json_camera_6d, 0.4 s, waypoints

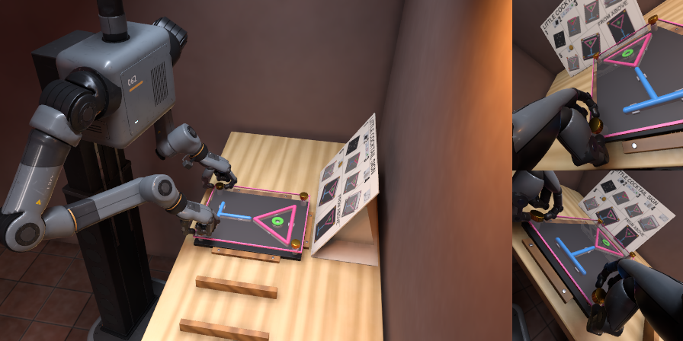R -163 185 1384, -1 80 60, 99 -7 12, 17, tips 17 24 107, 26 70 109, 6 44 72, -13 41 64. L -122 57 1560, -2 81 58, -98 8 -15, 18, tips 17 -22 108, 26 -69 109, 6 -44 69, -13 -41 61. Base. Camera 1006, 1 -81 -59
{"right": {"position": [-0.163, 0.185, 1.384], "rotation": [-0.141, -0.591, 0.794, 0.990, -0.072, 0.122], "gripper": 0.017, "thumb": [0.017, 0.024, 0.107], "index": [0.026, 0.070, 0.109], "middle": [0.006, 0.044, 0.072], "ring": [-0.013, 0.041, 0.064]}, "left": {"position": [-0.122, 0.057, 1.560], "rotation": [0.172, 0.577, -0.799, -0.985, 0.083, -0.152], "gripper": 0.018, "thumb": [0.017, -0.022, 0.108], "index": [0.026, -0.069, 0.109], "middle": [0.006, -0.044, 0.069], "ring": [-0.013, -0.041, 0.061]}, "base": [0.000, 0.000, 0.000]}

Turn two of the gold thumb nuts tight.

{"right": {"position": [-0.161, 0.186, 1.382], "rotation": [-0.708, -0.432, 0.559, 0.706, -0.415, 0.574], "gripper": 0.009, "thumb": [0.017, 0.029, 0.107], "index": [0.026, 0.067, 0.109], "middle": [0.006, 0.044, 0.075], "ring": [-0.013, 0.041, 0.066]}, "left": {"position": [-0.124, 0.058, 1.558], "rotation": [0.731, 0.410, -0.545, -0.682, 0.420, -0.599], "gripper": 0.010, "thumb": [0.017, -0.028, 0.108], "index": [0.026, -0.067, 0.109], "middle": [0.006, -0.044, 0.075], "ring": [-0.013, -0.041, 0.067]}, "base": [0.000, 0.000, 0.001]}
